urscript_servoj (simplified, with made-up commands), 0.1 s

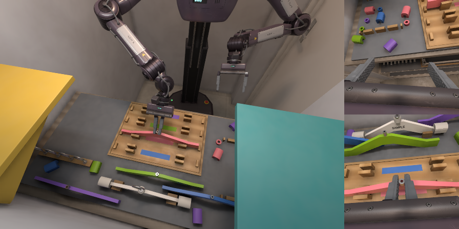R joints 72 40 -101 88 -26 -48 -57, 656 -187 977, 74 -10 -67, -14 -99 -1, 11. L joints 11 55 -69 134 46 -67 13, 412 150 1010, 71 -1 -71, -25 -94 -24, 110. Torso joints 864. Base. Camera 959 -95 1595, -54 -5 -84, -8 100 -1
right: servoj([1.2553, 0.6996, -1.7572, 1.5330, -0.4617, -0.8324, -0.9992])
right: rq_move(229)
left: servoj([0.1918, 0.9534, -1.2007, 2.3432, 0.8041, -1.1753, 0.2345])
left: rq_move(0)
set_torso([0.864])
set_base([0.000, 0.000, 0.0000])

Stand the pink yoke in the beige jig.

right: servoj([1.2497, 0.6839, -1.7632, 1.5098, -0.4603, -0.8268, -1.0062])
right: rq_move(255)
left: servoj([0.1833, 0.9507, -1.1838, 2.3406, 0.7828, -1.1775, 0.2455])
set_base([0.000, 0.000, 0.0007])
